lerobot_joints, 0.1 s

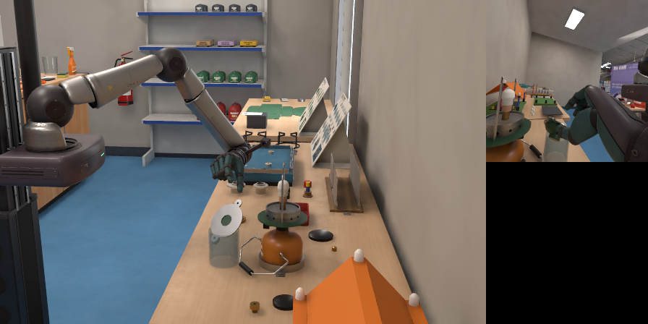R joints -37 75 -7 68 128 -108 -3, 530 66 186, 23 -82 -53, -45 -57 68, 21, tips 15 22 124, 15 72 126, 6 44 74, -10 40 66, -21 39 60. Torso joints 763. Base. Camera 679 -1325 632, -9 96 -27, 100 9 0
{"j1.pos": -37.3, "j2.pos": 74.7, "j3.pos": -7.4, "j4.pos": 68.4, "j5.pos": 128.0, "j6.pos": -107.7, "j7.pos": -3.0, "grip.pos": 22, "thumb_x.pos": 15.2, "thumb_y.pos": 21.5, "thumb_z.pos": 124.1, "index_x.pos": 15.1, "index_y.pos": 71.8, "index_z.pos": 125.6, "middle_x.pos": 6.3, "middle_y.pos": 43.6, "middle_z.pos": 74.1, "ring_x.pos": -9.9, "ring_y.pos": 40.3, "ring_z.pos": 66.2, "little_x.pos": -21.3, "little_y.pos": 39.3, "little_z.pos": 59.6, "t1.pos": 763.4, "forward.pos": 0.0, "left.pos": 0.0, "turn_left.pos": 0.0}

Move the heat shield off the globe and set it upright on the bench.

{"j1.pos": -36.8, "j2.pos": 75.1, "j3.pos": -7.5, "j4.pos": 68.8, "j5.pos": 127.8, "j6.pos": -106.9, "j7.pos": -2.6, "grip.pos": 22, "thumb_x.pos": 15.3, "thumb_y.pos": 21.4, "thumb_z.pos": 124.1, "index_x.pos": 14.9, "index_y.pos": 72.0, "index_z.pos": 125.6, "middle_x.pos": 6.1, "middle_y.pos": 43.6, "middle_z.pos": 73.5, "ring_x.pos": -9.9, "ring_y.pos": 40.4, "ring_z.pos": 66.2, "little_x.pos": -21.0, "little_y.pos": 39.4, "little_z.pos": 59.7, "t1.pos": 763.4, "forward.pos": 0.0, "left.pos": 0.0, "turn_left.pos": 0.0}
